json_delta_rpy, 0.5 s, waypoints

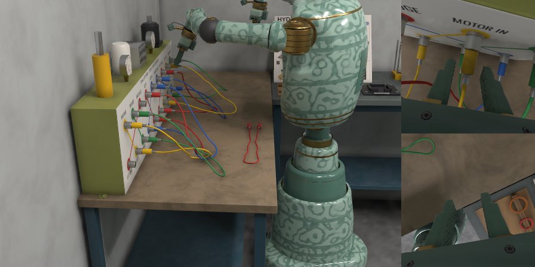R 368 -328 1115, 17 0 -98, 0 -100 0, 34. L 618 10 1050, 41 11 -91, 26 -97 0, 33. Base. Camera -262 1918 1586, 35 -85 -39, -93 -37 -3

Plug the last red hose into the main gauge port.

{"right": {"position": {"x": -0.2, "y": 0.0, "z": 0.1}}, "left": {"position": {"x": -15.8, "y": -4.6, "z": 34.9}, "rotation": {"roll": 0.0, "pitch": 0.1, "yaw": 0.0}}, "base": {"forward": 0.2, "left": 0.0, "turn_left": 0.0}}
